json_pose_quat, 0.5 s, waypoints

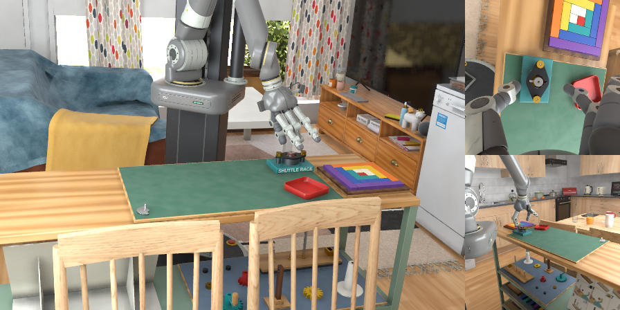R 298 471 944, -6 37 -93, 77 61 20, 84, tips 0 -55 176, 30 123 158, 0 52 178, -30 123 158. Base. Camera 1932 750 1494, -90 -26 -35, -29 95 6
{"arm": {"position": [0.298, 0.471, 0.944], "rotation": [0.104, -0.411, -0.892, -0.159], "gripper": 0.084, "thumb": [0.000, -0.055, 0.176], "index": [0.030, 0.123, 0.158], "middle": [0.000, 0.052, 0.178], "ring": [-0.030, 0.123, 0.158]}, "base": [0.000, 0.000, 0.000]}

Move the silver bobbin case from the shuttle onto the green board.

{"arm": {"position": [0.294, 0.478, 0.931], "rotation": [0.010, -0.299, -0.953, -0.049], "gripper": 0.085, "index": [0.030, 0.125, 0.157], "middle": [0.000, 0.053, 0.178], "ring": [-0.030, 0.125, 0.157]}}
